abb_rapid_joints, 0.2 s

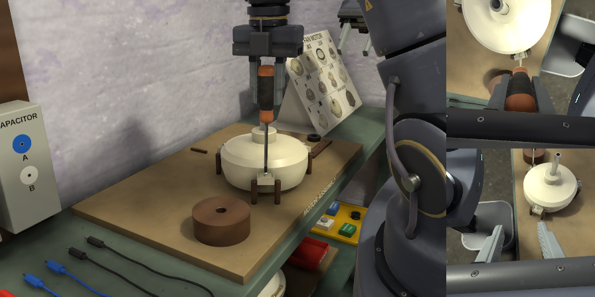R joints 72 9 37 97 15 89 -127, 330 -342 277, 1 70 -71, 100 0 1, 46. L joints -36 34 7 95 -20 67 -28, 384 -35 230, 0 1 -100, -99 -16 0, 29. Torso joints 542. Base. Camera 60 577 405, 53 -77 -37, -83 -56 -3
T_ROB_R: MoveAbsJ [71.7,9.4,36.5,97.0,14.6,89.5,-127.0], vmax, fine, tool0;
T_ROB_R: g_MoveTo 46.4;
T_ROB_L: MoveAbsJ [-36.5,33.5,6.8,95.1,-20.3,67.1,-27.8], vmax, fine, tool0;
T_ROB_L: g_MoveTo 28.9;
Set_torso [542.2];
Set_base [0.0,0.0,0.0];

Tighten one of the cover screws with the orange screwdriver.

T_ROB_L: MoveAbsJ [-31.9,34.0,12.8,95.9,-23.5,66.8,-53.6], vmax, fine, tool0;
T_ROB_L: g_MoveTo 0.4;
Set_base [0.1,0.0,0.0];
